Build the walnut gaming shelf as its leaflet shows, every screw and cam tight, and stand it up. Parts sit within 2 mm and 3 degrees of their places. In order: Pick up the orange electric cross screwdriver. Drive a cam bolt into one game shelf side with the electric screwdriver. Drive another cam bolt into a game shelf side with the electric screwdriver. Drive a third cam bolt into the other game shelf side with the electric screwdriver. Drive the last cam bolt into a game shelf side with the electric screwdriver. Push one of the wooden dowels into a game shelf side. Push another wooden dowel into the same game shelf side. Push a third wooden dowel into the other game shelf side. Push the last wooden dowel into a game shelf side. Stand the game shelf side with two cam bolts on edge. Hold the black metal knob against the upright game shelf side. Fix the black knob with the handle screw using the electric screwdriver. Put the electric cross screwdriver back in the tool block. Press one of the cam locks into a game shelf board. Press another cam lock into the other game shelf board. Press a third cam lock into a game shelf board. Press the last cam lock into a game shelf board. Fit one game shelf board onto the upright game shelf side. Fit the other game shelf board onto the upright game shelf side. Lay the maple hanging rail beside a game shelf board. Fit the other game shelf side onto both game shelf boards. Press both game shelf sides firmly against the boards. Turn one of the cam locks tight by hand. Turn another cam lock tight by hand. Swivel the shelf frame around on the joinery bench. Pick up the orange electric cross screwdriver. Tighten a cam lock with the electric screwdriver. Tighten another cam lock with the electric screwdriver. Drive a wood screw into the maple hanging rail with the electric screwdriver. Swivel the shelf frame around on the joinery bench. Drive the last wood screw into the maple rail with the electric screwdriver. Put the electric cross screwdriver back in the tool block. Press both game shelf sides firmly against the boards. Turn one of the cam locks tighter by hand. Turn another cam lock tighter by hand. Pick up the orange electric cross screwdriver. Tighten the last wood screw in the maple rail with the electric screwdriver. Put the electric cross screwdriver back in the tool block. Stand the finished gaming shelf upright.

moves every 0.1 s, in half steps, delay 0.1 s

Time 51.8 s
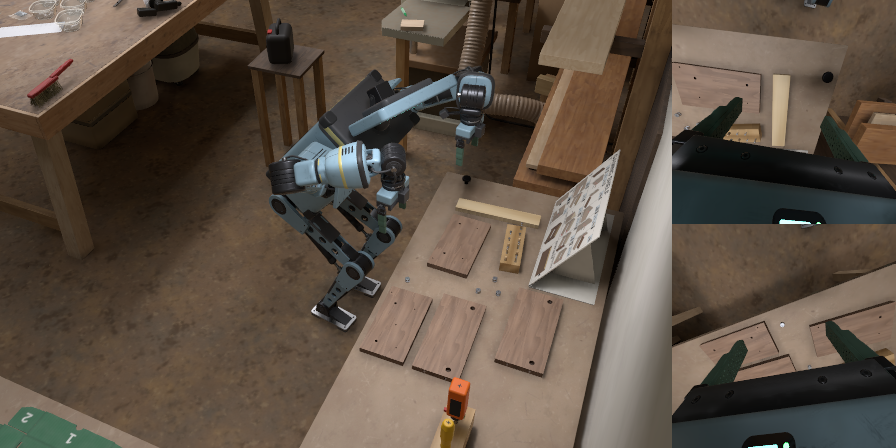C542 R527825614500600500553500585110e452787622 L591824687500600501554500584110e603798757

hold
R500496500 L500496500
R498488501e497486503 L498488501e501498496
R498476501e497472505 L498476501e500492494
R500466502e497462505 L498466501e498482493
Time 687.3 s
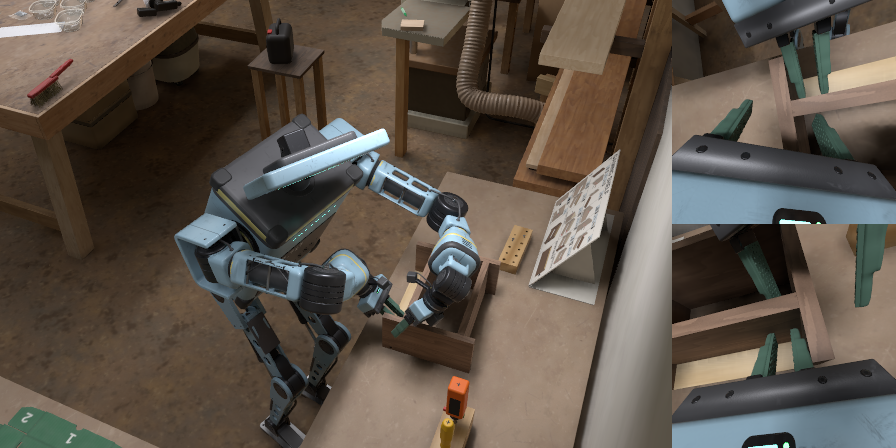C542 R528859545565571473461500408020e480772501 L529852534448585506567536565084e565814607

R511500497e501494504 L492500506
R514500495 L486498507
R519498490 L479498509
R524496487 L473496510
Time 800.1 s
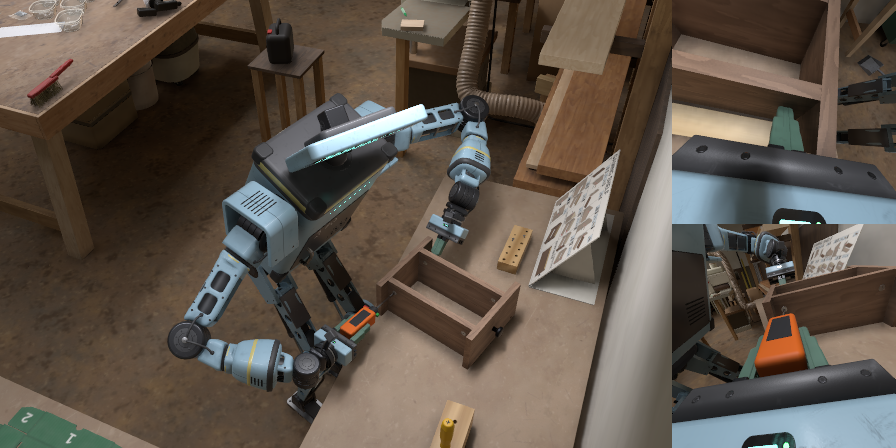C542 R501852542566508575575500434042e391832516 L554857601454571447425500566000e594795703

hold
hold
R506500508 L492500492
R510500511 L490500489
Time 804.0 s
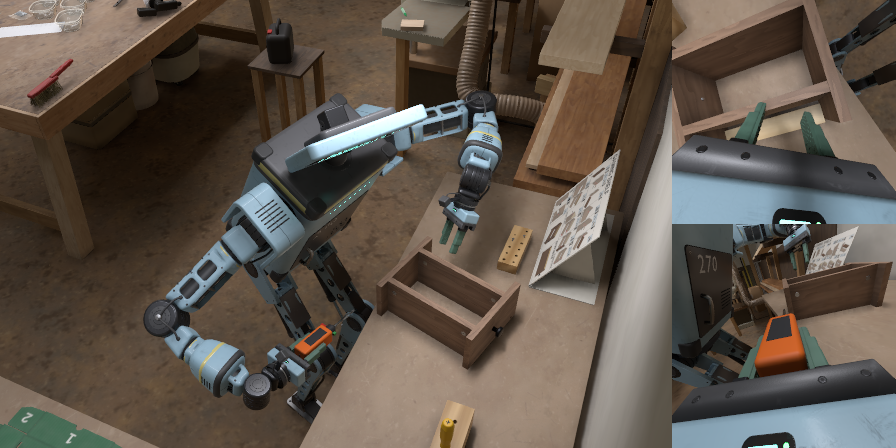C542 R469851526566508574575500433042e374827531 L566837592470590468477526594050e600782686

R484498496 L528492462507556463500
R496498499 L528492462511558464500
L528492462513560466500e499466413
L528492462514558470500
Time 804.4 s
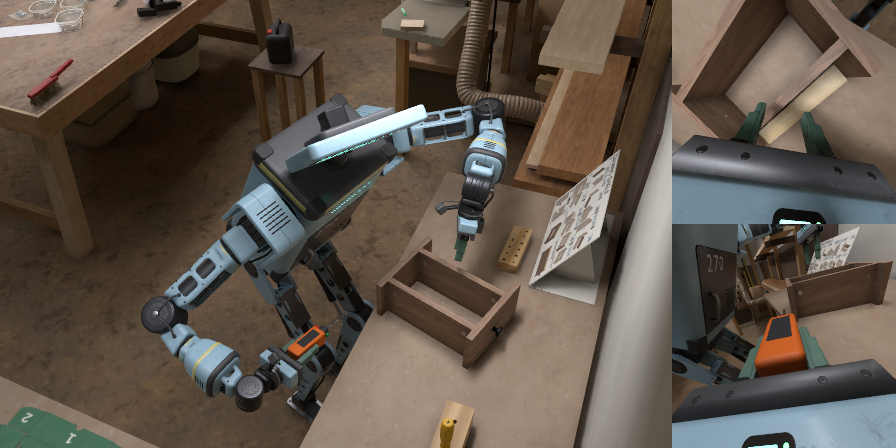C542 R467851525566508575575500434042e373827532 L572835584484598485527519594050e601776667

L528492464515556475500
L527492467516552477500
L520494476513540483500
L512496484507526489500
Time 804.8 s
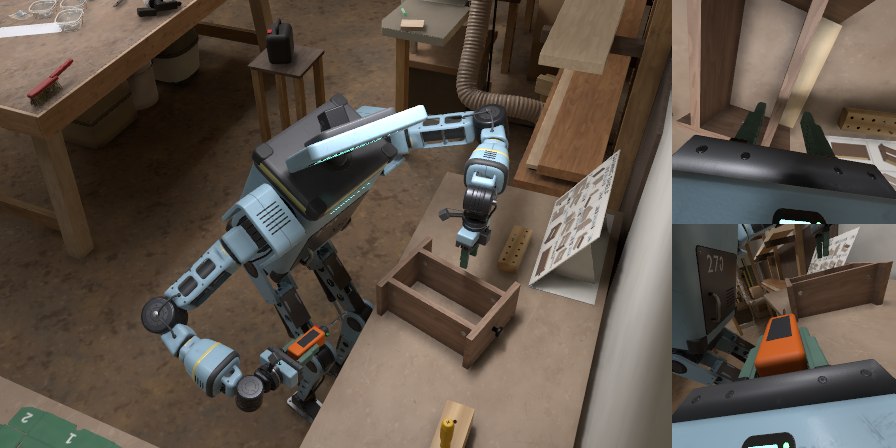C542 R467851525566508575575500434042e373827532 L577834577498600499562502578050e599772652

L506498493
L500498498500502498500
L500500500
hold
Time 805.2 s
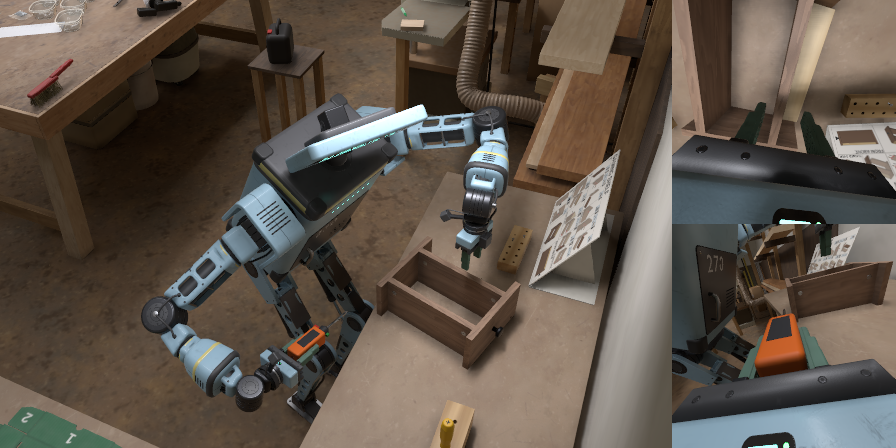C542 R467851525566508575575500434042e373827532 L578833576500600500566500575050e598772650

hold
hold
L492512506
L484528513
L477546519e503514503
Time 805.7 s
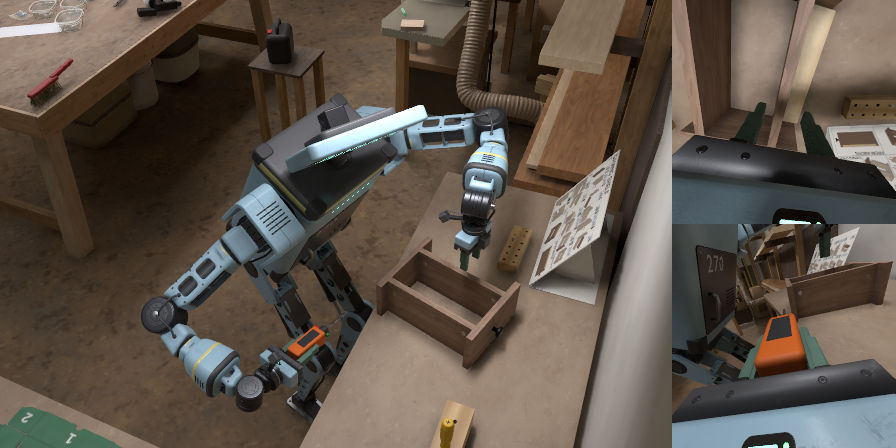C542 R467851525566508575575500434042e373827532 L576836577500600500566500575050e599773651

L472558520e505518505
L480562514e503526497
L492562506e503528495
R500498500500500500500 L498556500
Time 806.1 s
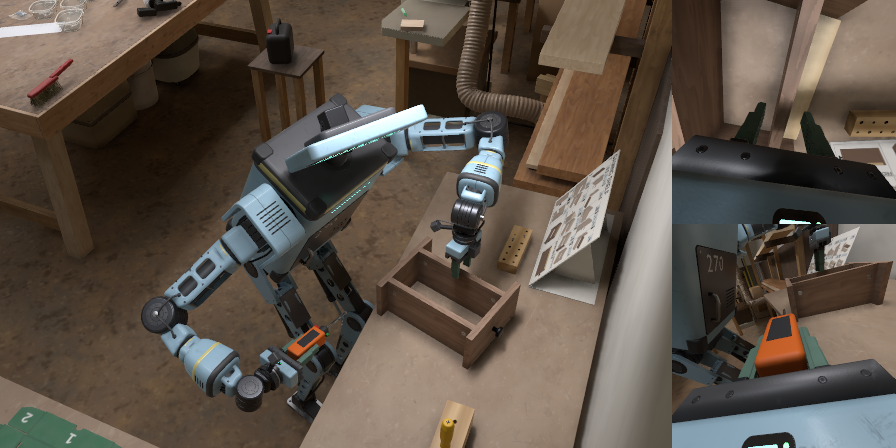C542 R467851525566508575575500434042e373827532 L572848580500600500566500575050e600777651

R500500500 L500552500
L500538500500502500500
L500522500
hold
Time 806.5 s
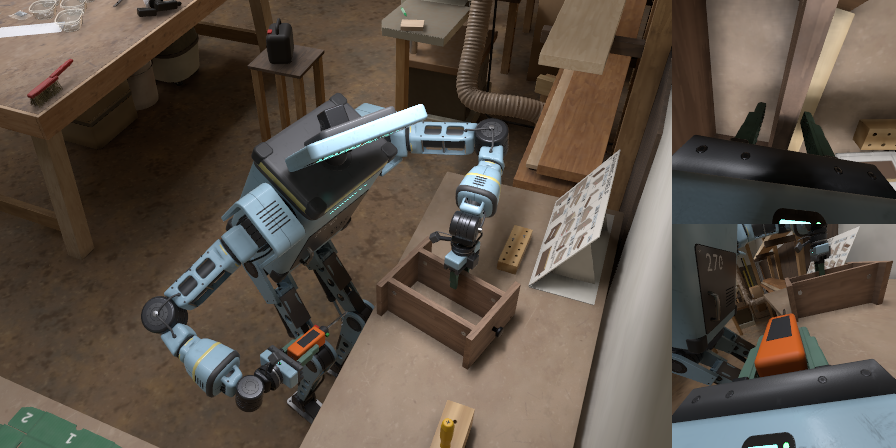C542 R467851525566508575575500434042e373827532 L572858580500600500567500575050e600783650

hold
L500500500500500500460
L500500500500500500460
L500500500500500500460
